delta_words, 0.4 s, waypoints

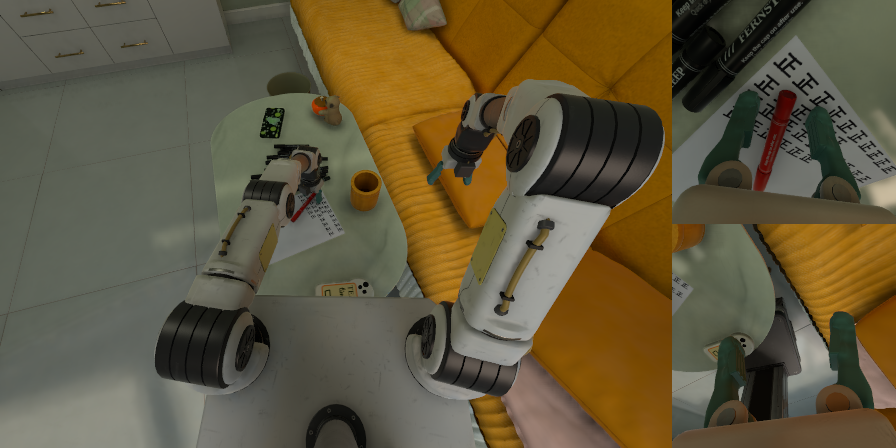R 272 568 439, 0 100 0, 100 0 -2, 72. L -83 847 583, 0 100 0, 85 0 -53, 40. Camera 1313, 0 87 49, 100 0 0

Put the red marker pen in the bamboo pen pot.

R right 0 tipaway 0 L left 1 up 2 near 1 tipaway 0 close 10
